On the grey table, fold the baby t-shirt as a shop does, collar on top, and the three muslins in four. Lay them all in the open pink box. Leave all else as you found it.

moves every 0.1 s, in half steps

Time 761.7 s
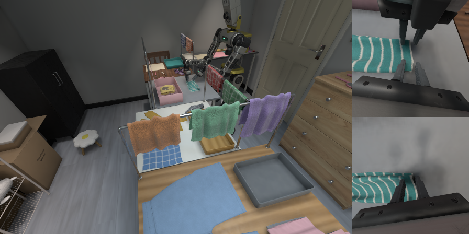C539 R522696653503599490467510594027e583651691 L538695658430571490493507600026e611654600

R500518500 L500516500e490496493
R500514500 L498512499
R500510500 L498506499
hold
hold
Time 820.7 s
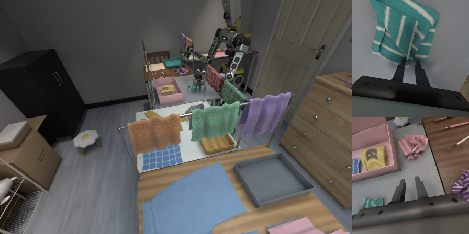C539 R502657665444582488480500598025e588653694 L547698594500600500600500508026e613649566

L501500498500500500497
L503500499
L504500500500500500497
L504500500
L504500502500500500497
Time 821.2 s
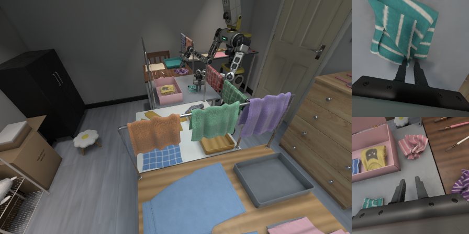C539 R502657665444582488480500598025e588653694 L548698594500600500600500508017e614650566

L504500502
L504502500500500500497
L504502500
L503500499500500500497
hold
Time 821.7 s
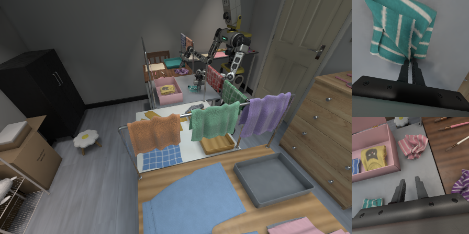C539 R502657665444582488480500598025e588653694 L549698594500600499600500508011e615650566

L500500500500500500497
hold
L499500502500500500497
hold
hold
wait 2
